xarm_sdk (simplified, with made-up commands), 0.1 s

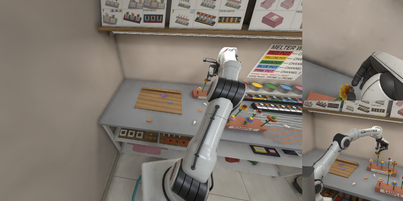R 731 -448 188, 0 0 -100, 86 -51 0, 7, tips 24 46 154, 25 86 157, 9 62 105, -14 57 94, -30 55 85. Base. Camera 23 145 689, 70 -8 -71, -12 -99 0
arm.set_servo_cartesian([730.9, -448.1, 187.8, -179.9, 0.0, 59.4])
arm.set_gripper_position(43)
arm.move_thumb(24.1, 45.8, 154.4)
arm.move_index(25.0, 86.4, 156.7)
arm.move_middle(8.9, 61.6, 105.1)
arm.move_ring(-14.2, 57.1, 93.9)
arm.move_little(-30.2, 55.4, 84.6)
base.move(0.0, 0.0, 0.0)

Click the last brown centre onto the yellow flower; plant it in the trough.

arm.set_gripper_position(20)
arm.move_thumb(24.1, 48.3, 154.4)
arm.move_index(25.0, 81.4, 156.7)
arm.move_middle(8.5, 62.1, 104.9)
arm.move_ring(-14.3, 57.9, 93.2)
arm.move_little(-29.6, 55.4, 84.6)
base.move(0.2, 0.2, 0.0)
